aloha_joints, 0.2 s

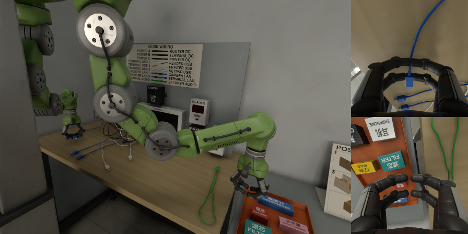R joints 57 6 30 71 133 133 -5, 339 -574 923, 5 0 -100, 17 99 0, 3, tips 19 -9 131, 18 10 130, -18 9 131, -18 -9 130. L joints 44 -37 74 55 143 116 -103, 317 418 878, -2 -5 -100, 94 -35 0, 0, tips 18 6 128, 18 -3 128, -18 -13 130, -18 15 129. Torso joints 816. Base. Camera -247 -581 1336, 85 46 -28, 49 -87 6
[0.772, -0.644, 1.286, 0.964, 2.490, 2.027, -1.805, 0.00, 0.018, 0.006, 0.128, 0.018, -0.003, 0.128, -0.018, -0.013, 0.130, -0.018, 0.015, 0.129, 0.990, 0.108, 0.518, 1.241, 2.322, 2.324, -0.094, 0.02, 0.019, -0.009, 0.131, 0.018, 0.010, 0.130, -0.018, 0.009, 0.131, -0.018, -0.009, 0.130, 0.816, 0.000, 0.000, 0.000]

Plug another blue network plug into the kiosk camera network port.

[0.772, -0.654, 1.314, 0.966, 2.470, 2.063, -1.825, 0.00, 0.018, -0.011, 0.115, 0.018, 0.023, 0.105, -0.018, 0.017, 0.107, -0.018, -0.016, 0.106, 0.989, 0.109, 0.517, 1.241, 2.323, 2.323, -0.093, 0.02, 0.019, -0.010, 0.130, 0.018, 0.010, 0.130, -0.018, 0.009, 0.130, -0.018, -0.010, 0.130, 0.816, 0.000, 0.000, 0.000]
